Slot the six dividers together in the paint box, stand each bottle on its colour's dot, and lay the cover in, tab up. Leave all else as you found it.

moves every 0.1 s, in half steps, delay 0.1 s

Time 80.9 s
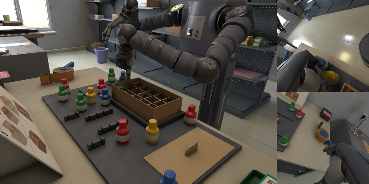C524 R468545537500600500409500459096t515488623i521606624m504606625r487607622l472604602e498533619 L490572465500600500515500401010t515472624i516436625m507457573r490460565l479461559e560549416

L500504500t500502500i500498500r500500501l500500501
Lt500497499i500502499m500500499r500500499l500500499
L500500500t501492498i501507498m500500497r500500497l500500497
L500482500t501489497i501511497e496486495
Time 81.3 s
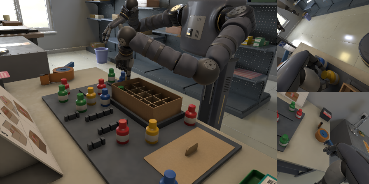C524 R468546537500600500409500459096t515488623i521606624m504606625r487607622l472604602e498533619 L490573465500600500515500401009t515471624i516437625m507457573r490460565l478460558e560549416

L500460500m500500497r500500497l501499497
L499430497m500500497r500500497
L501410491t500491498m500500497r500500497l501499498
L501404469500498500500m500500497r500500497l500500498
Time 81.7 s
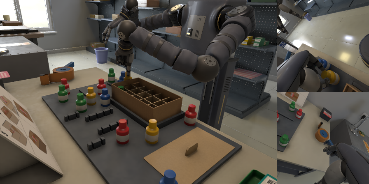C524 R468546537500600500409500459096t515488623i521606624m504606625r487607622l472604602e498533619 L490562464500600500515500401008t515470623i515437625m507456570r490460561l479459555e557543414

L503416445500494500500m500500497l500500498
L504442421500492500500m500500497r500499497l500500498
L505470405500492500500
L505488395500492500500m500500497l500499498
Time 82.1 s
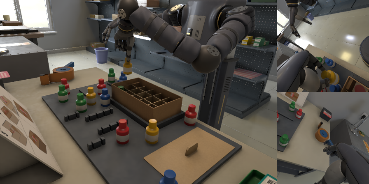C524 R468546537500600500409500459096t515488623i521606624m504606625r487607622l472604602e498533619 L491547451500600500519500402008t515470624i515437625m507456566r490459558l479459553e559535409

L506498393500492500500r500499499
L505502395500490500500
L505510405498490499500m500499499r499499499
L503522435
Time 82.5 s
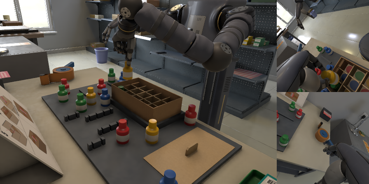C524 R468545537500600500409500459096t515488623i521606624m504606625r487607622l472604602e498533619 L492547426500600500527500404009t515470624i515437625m507456563r490458557l478458551e565533404

L502530468
L501522491
L500508500
hold
